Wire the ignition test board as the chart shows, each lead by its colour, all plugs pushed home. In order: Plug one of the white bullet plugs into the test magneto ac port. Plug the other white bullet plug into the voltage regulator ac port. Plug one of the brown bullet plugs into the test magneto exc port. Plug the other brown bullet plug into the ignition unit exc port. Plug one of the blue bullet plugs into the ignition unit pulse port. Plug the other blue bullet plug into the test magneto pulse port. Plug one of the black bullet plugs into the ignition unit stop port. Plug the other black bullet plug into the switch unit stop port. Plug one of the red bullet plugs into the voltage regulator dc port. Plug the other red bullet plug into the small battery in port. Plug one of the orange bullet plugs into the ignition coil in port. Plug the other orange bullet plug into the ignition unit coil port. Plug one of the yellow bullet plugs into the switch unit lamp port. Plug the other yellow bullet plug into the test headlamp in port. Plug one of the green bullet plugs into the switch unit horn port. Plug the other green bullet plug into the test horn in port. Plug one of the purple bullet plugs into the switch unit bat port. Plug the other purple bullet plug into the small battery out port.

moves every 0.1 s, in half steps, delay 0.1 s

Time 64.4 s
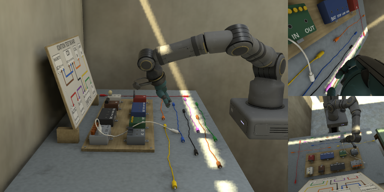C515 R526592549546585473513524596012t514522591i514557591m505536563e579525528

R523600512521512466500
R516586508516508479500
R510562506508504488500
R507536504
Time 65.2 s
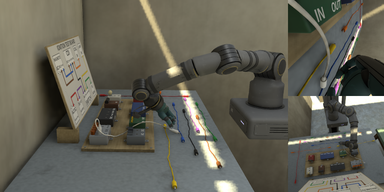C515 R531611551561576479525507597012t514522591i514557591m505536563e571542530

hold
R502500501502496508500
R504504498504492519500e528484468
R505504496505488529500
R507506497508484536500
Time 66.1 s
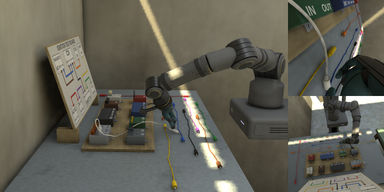C515 R532613551543590488512507599012t514522591i514557591m505536563e581536520

R502518501
R501518503
R502516501
R499514502
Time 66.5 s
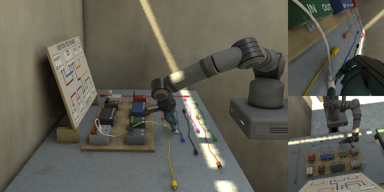C515 R532615551536593491509506599012t514522591i514557591m505536563e585535517

hold
hold
hold
hold
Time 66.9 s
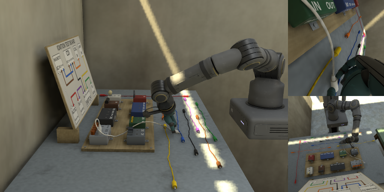C515 R532617551536593491509506599012t514522591i514557591m505536563e584536517

Rt500503500i500497500
Rt500505499i500495500
hold
Rt500503500i500495500
Ri500495500
Rt500501500i500495500
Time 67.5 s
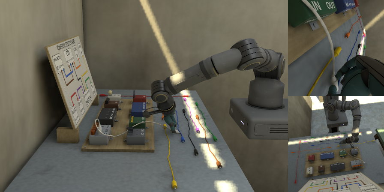C515 R532617551536593491509506599005t514526590i515552592m505536563e584536517

Rt500502500
Rt501503498i501495497m500500499
Rt501509495i502491494m500500497
Rt502513492i503487491
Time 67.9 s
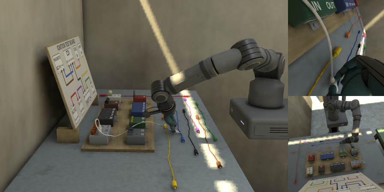C515 R532617551536593491509506599003t514527591i515549592m505536563e584536517

Rm500500497
Rt502515492i503485491m500500497
hold
Rm500500497
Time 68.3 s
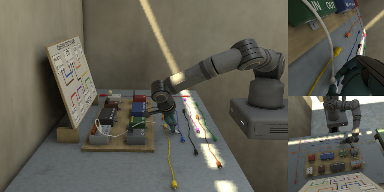C515 R532617551536593491509506599003t515527590i515548592m505537559e584536517

hold
hold
R500498500m500500498
R500496500
R502492501
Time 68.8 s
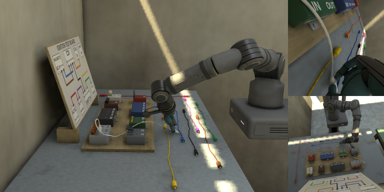C515 R532617551536593491509506599003t515527590i516548592m505537555e584536517

R501488503m500501498
R501482503
R499478502
R499474502
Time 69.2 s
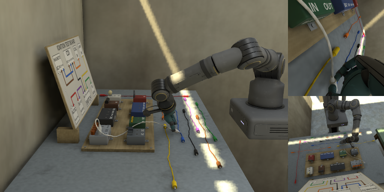C515 R532616551536593491509506599003t515527591i516548592m505537553e585535517

R499476502
R501482503
hold
hold
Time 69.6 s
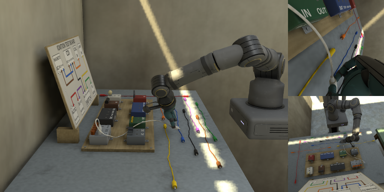C515 R532612551536593491509506599003t515527591i516548592m505538553e585533518

hold
R500498500
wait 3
R497468498498498506500e515486495
R492440495499496513500
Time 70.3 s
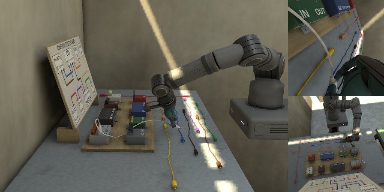C515 R532612551536593491509506599003t515527591i516548592m505538553e586533518

R491418492497494527500
R492414490497490538500
R491418487497488546500
R491420485497486550500
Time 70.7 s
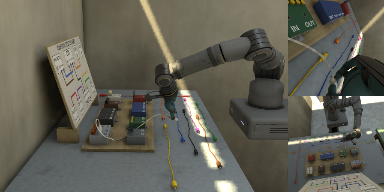C515 R530602550526596491505508600003t515527591i516548592m505538553e592527516

R486426481496486552500
R481430478495486553500
R475436472496486554500
R469444466496486554500
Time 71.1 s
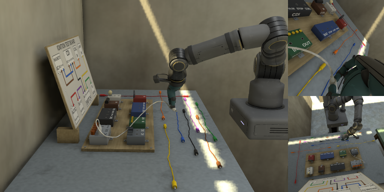C515 R528591547501599490495510599003t515527591i516548592m505538553e605518515

R464456460496486554500
R458470454496486554500
R453486451496486554500
R449498449496486554500
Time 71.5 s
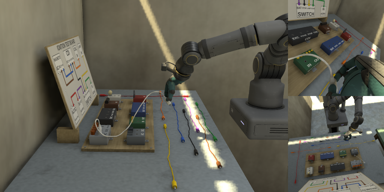C515 R522583541474596487485510598003t515527591i516548592m505538553e616516514

R451510450495486553500
R451520450495486553500
R457534456495486553500
R463548462497486553500
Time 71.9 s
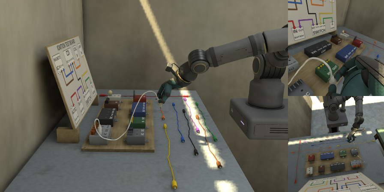C515 R513583533449584482476506597003t515527591i516548592m505538553e621522510

R465564469498486548500
R468574475497488543500
R472568485
R479554492496496517500
